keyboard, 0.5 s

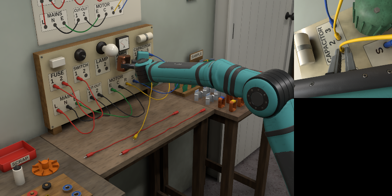R -52 517 1566, -15 10 98, -12 99 -12, 10. Base. Camera 723, -1 41 91, 100 3 0

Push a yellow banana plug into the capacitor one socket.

> a4 w5 x10
